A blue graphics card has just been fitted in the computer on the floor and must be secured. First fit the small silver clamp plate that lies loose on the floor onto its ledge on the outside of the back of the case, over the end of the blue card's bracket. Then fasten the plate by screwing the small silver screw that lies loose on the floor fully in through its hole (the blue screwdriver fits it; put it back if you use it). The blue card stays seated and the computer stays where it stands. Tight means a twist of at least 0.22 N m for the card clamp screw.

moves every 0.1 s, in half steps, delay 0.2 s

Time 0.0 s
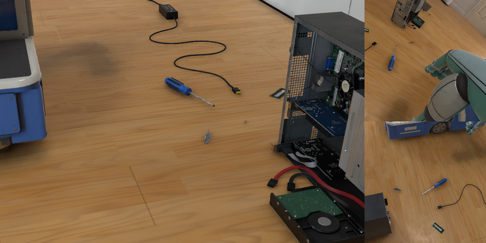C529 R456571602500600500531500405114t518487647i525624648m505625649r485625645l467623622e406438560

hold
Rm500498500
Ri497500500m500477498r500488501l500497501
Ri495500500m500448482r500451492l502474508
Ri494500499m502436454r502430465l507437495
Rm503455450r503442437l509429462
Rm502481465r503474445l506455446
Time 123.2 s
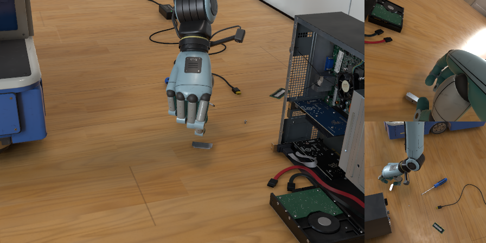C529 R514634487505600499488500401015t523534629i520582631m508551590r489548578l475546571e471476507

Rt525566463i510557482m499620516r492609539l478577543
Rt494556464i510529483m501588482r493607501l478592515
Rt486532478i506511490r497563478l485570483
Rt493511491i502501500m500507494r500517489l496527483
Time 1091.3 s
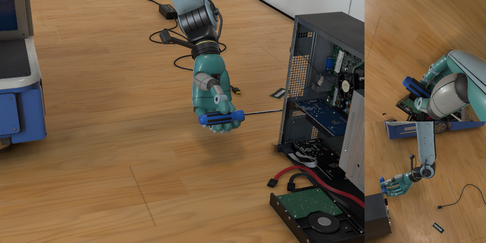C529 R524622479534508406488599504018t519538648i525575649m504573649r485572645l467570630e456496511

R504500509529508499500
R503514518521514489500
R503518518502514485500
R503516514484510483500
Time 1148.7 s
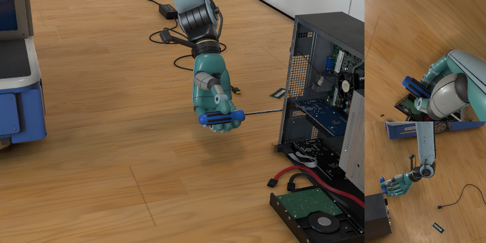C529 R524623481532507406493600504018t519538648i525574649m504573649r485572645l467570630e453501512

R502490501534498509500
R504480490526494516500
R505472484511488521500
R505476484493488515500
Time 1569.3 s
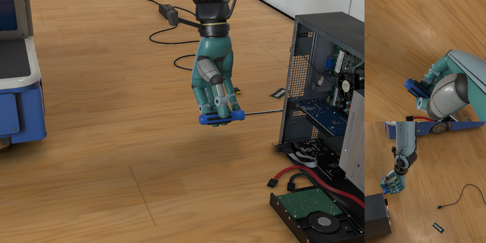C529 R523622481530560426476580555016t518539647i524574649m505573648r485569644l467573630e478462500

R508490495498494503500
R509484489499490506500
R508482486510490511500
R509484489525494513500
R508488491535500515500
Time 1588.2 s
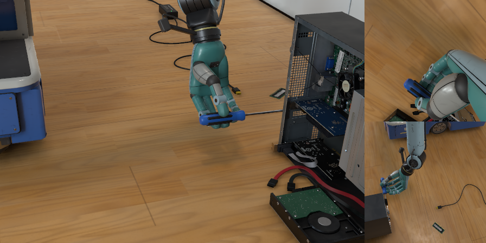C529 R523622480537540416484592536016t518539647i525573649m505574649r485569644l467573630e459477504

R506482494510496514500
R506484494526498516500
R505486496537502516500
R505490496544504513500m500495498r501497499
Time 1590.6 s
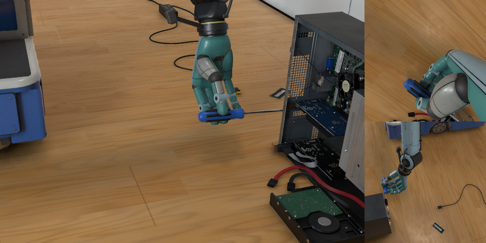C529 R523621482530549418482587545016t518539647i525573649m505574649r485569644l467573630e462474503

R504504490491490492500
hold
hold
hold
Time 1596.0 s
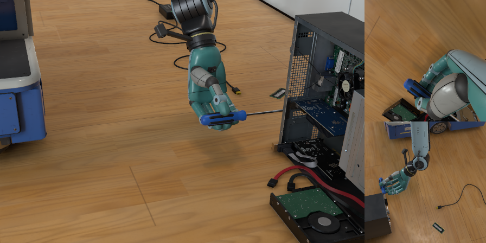C529 R524622479541521411488598517016t518539647i525573649m505574649r485570644l467573630e452489508

R501500506
hold
hold
hold
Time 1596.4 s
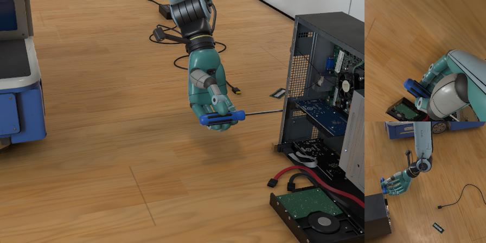C529 R523622481539518410491598516016t518539647i525573649m505574649r485570644l467573630e452491509

R503492502499502506500t500522492m500493497
R503484502500502512500
R504482500509502515500
R504484498526502516500
R504486498537502516500
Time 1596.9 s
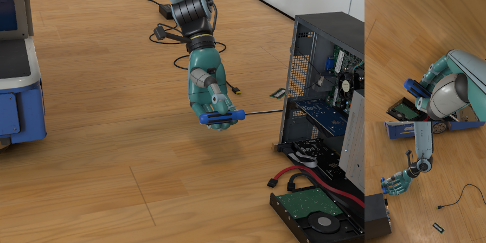C529 R523621481538519409488598516016t518539647i525573649m505574649r485570644l467573630e454489509

R504490498542502512500
R503504495536500499500
R503522495524500484500
R502526497504500479500
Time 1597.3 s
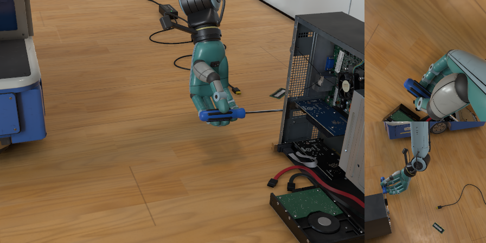C529 R523621481535537414481593532016t518539647i525573649m505573649r485570644l467573630e459477505

R502522501482500480500
R502514504466500483500
R501510506460500485500
R501498506466500493500e486560534
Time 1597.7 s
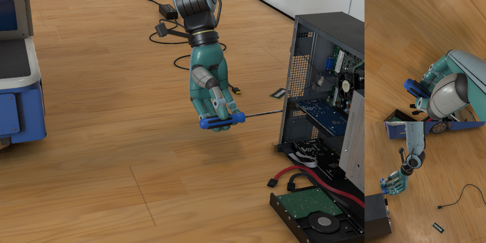C529 R523624480539535415489594534016t518539647i525573649m505573649r485570644l467573630e455483505

R501488506477500502500e508524526
R502484504e517500518
R502488504494500506500
hold
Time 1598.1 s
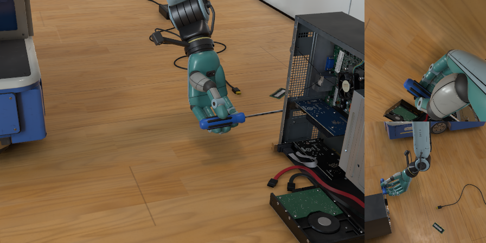C529 R523623480539519410492598518016t518539647i525573649m505573649r485570644l467573630e454490509

hold
hold
hold
R503496495499496502500
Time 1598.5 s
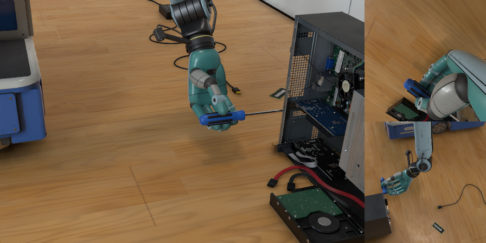C529 R523622480539518410490598516016t518539647i525573649m505573649r485570644l467573630e454489510

R503492488501490506500
R504490486512490507500
R504488490526494511500
R504488493537498516500
R505490496543502515500
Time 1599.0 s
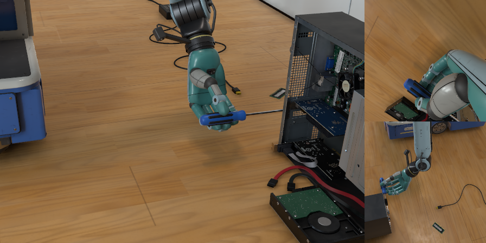C529 R524622479542521412487598518016t518539647i525573649m505573649r485570644l467573630e456485508

R503500499535504505500
R501512503523506493500
R500518507499504486500
R501516506480504483500
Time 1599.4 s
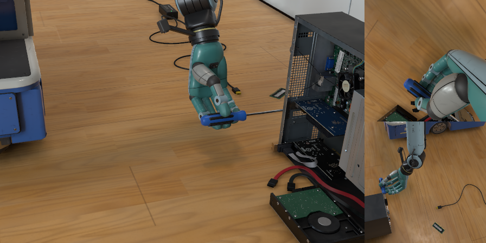C529 R524622479540540418482592536016t518539647i525573649m505573649r485570644l467573630e460475503

R501514506466502483500
R501508506460502485500
R500498507466504493500
R500490512476504501500
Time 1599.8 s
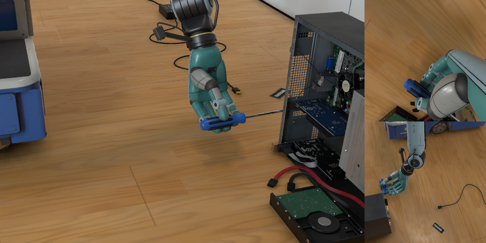C529 R524624479541530414490595528016t518539647i525573649m505573649r485570644l467573630e455485506

R501486510488504504500
hold
hold
hold
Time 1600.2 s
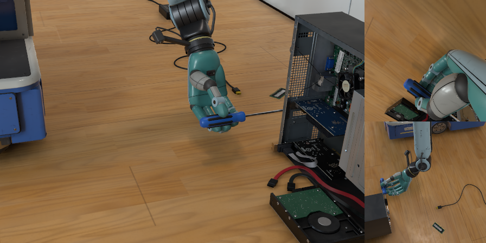C529 R523623480539518410491598516016t518539647i525573649m505573649r485570644l467573630e454489510

hold
R500504507501506498500
R499506513504510498500
R499504513514510499500
R500498507528506503500
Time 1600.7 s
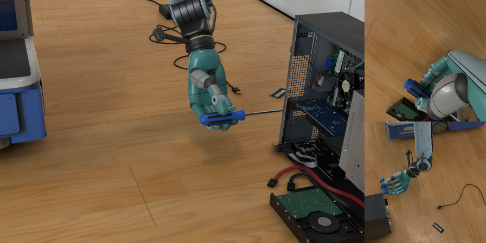C529 R523623481538518409492598516016t518539647i525573649m505573649r485570644l467573630e454490510

R502492501540502508500
R501490498543500510500
R501490498534500509500
R501494498518500504500
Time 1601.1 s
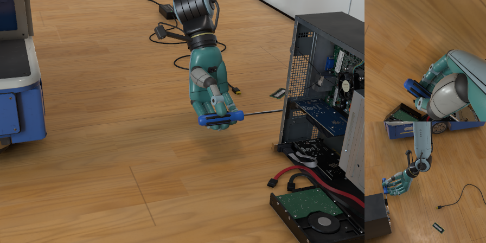C529 R523623482535531412490595530016t518539647i525573649m505573649r485570644l467573630e458481507

R500500500496502500500
R502506501475502494500
R501508503463502491500
R501508503457500490500
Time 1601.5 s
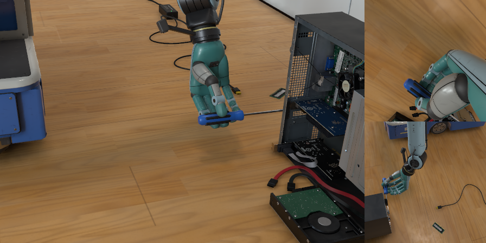C529 R523623482534539415488592538016t518539647i525573649m505573649r485570644l467573630e459479506

R501500498466494493500
R501496491478490498500
R501492491490490501500
hold
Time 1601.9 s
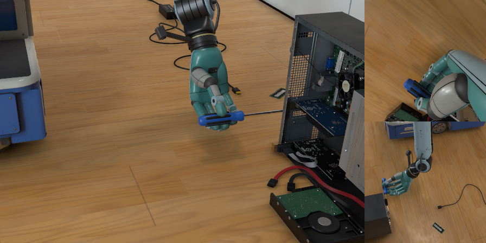C529 R523623482536521409492598519016t518539647i525573649m505573649r485570644l467573630e454490510

hold
hold
hold
R502494497499498506500e499498497
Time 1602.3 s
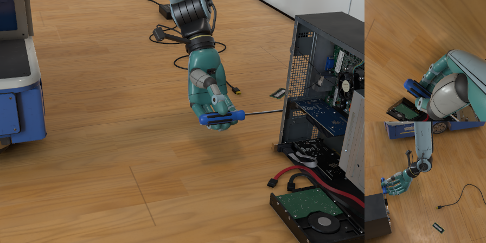C529 R523622481539518410491598516016t518539647i525573649m505573649r485570644l467573630e454489510

R502488492498496511500
R504486490510496514500
R502486492526498516500
R503488495537500516500
R502490497543502515500
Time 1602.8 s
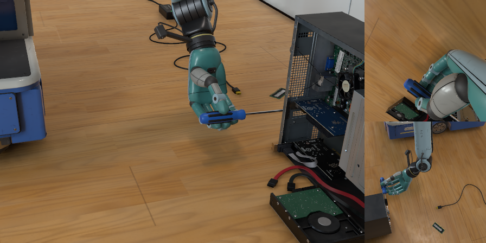C529 R523621480539520410487598516016t518539647i525573649m505573649r485570644l467573630e455488509

R500504504537506501500
R498518511523510489500
R497524512502510482500m501493496r500499500
R498522511479508480500
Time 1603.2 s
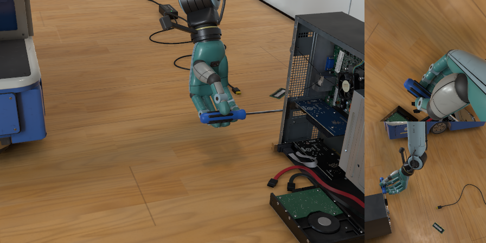C529 R523621480537541416481591536016t518539647i525573649m505573649r485570644l467573630e460476504

R500516507464504482500
R500508504459502486500
R500492496465494500500
R502476489477490511500
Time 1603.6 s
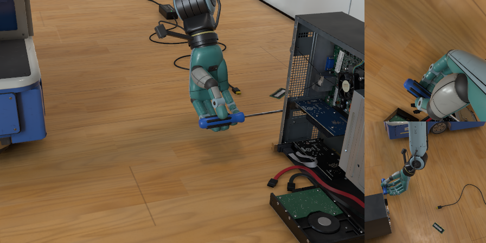C529 R523624481537529412492596528016t518539647i525573649m506573648r485570644l467573630e455487508

R503472488498490518500
R502478492521494520500
R503484495535498519500
R501488498542502516500
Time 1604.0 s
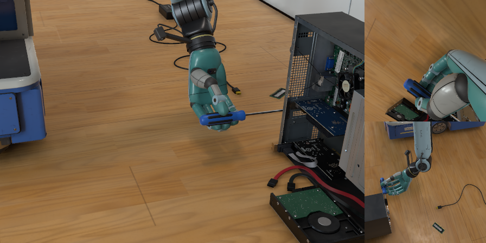C529 R523621480539522411487598518016t518539647i525573649m506574648r485570645l467573630e456485508

R500494507532508508500
R497500517519516500500
R497506520496514495500
R498508515477510491500
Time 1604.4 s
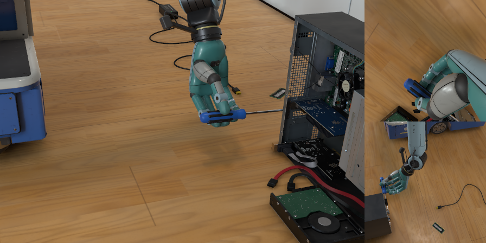C529 R523621480536541416480591536016t518539647i525573649m506574648r485570645l467573630e461475505

R499510509464504490500
R501510503458500488500
R500510496468494487500
R499510490481490488500i498484494m500494498r500498500
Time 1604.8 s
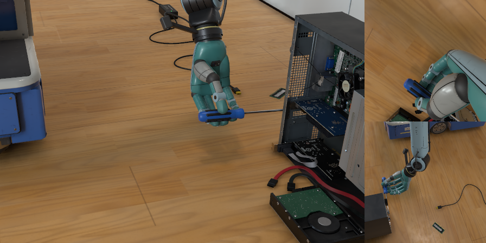C529 R523622482533530410486595527016t518539647i525573649m506573648r485570645l467573630e457485509

R501506491493490493500
R501504494498492496500
R501500498
hold
